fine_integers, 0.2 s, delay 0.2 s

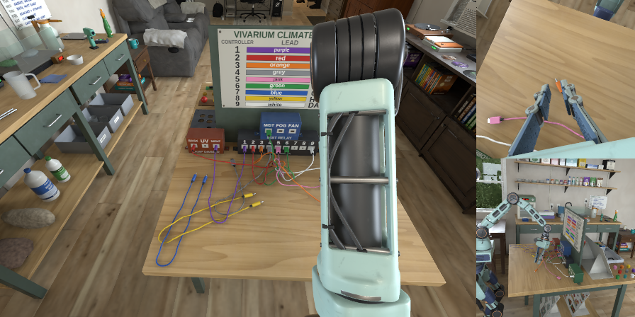R 460 -162 96, -29 -23 -93, -63 78 0, 23. Base. Camera 2 138 669, 72 3 -70, 4 -100 0
45998,-16231,9607,9211,-26136,1773,2332,0,0,0

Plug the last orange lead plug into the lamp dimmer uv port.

45702,-16558,8467,9113,-26175,1758,2332,1,2,0
